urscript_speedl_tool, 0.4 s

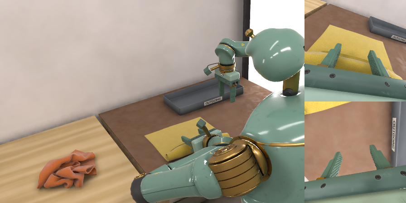R 251 708 1351, 1 100 0, -44 1 90, 65. L 80 739 1120, -42 28 87, 89 -8 45, 63. Base. Camera 1653, -5 46 89, 100 10 0

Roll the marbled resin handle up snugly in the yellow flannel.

speedl(in_tool([0.000, 0.000, 0.000, 0.00, 0.00, 0.00]), a=5) # right
rq_move(103) # right
speedl(in_tool([-0.046, 0.005, -0.003, -0.02, 0.15, 0.16]), a=5) # left
rq_move(108) # left
set_base([0.000, 0.000, 0.000])
